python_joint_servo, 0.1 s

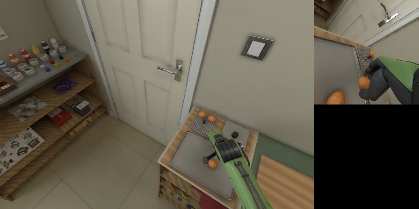R joints -10 24 115 -69 5, 432 -327 73, 1 -36 -93, 100 1 1, 34, tips 15 22 124, 24 70 126, 6 71 125, -10 40 61. Torso joints 787. Base. Camera 127 -10 741, 67 -8 -74, -11 -99 0
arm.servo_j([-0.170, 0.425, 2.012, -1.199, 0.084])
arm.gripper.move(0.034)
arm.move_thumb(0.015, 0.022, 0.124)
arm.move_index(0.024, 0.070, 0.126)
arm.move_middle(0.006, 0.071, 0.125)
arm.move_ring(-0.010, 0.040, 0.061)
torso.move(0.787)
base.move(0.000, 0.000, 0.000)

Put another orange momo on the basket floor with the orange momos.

arm.servo_j([-0.006, 0.341, 1.887, -1.221, -0.026])
arm.gripper.move(0.019)
arm.move_thumb(0.016, 0.026, 0.124)
arm.move_index(0.024, 0.068, 0.125)
arm.move_middle(0.006, 0.069, 0.125)
arm.move_ring(-0.010, 0.040, 0.062)
base.move(0.000, 0.000, -0.001)
